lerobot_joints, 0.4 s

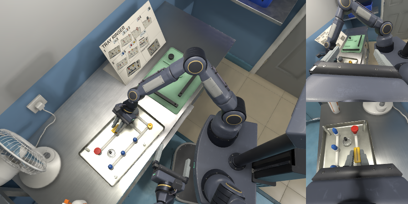R joints 0 45 8 87 31 26 96, 618 -29 116, 38 62 -69, 86 -52 0, 19. L joints -16 -4 -18 111 48 85 52, 322 99 376, -9 -94 -34, -92 21 -34, 110. Torso joints 580. Camera 390 261 1217, 6 -39 -92, -98 -20 2
{"right_j1.pos": 0.4, "right_j2.pos": 45.2, "right_j3.pos": 8.3, "right_j4.pos": 87.5, "right_j5.pos": 30.7, "right_j6.pos": 25.9, "right_j7.pos": 95.7, "right_grip.pos": 17, "left_j1.pos": -16.0, "left_j2.pos": -4.3, "left_j3.pos": -18.4, "left_j4.pos": 111.5, "left_j5.pos": 48.2, "left_j6.pos": 85.3, "left_j7.pos": 52.2, "left_grip.pos": 100, "t1.pos": 579.9}

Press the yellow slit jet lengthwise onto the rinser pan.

{"right_j1.pos": 2.1, "right_j2.pos": 49.0, "right_j3.pos": 9.8, "right_j4.pos": 85.5, "right_j5.pos": 30.8, "right_j6.pos": 25.8, "right_j7.pos": 92.7, "right_grip.pos": 0, "left_j1.pos": -16.0, "left_j2.pos": -4.4, "left_j3.pos": -18.4, "left_j4.pos": 111.5, "left_j5.pos": 48.2, "left_j6.pos": 85.3, "left_j7.pos": 52.2, "left_grip.pos": 100, "t1.pos": 580.0}
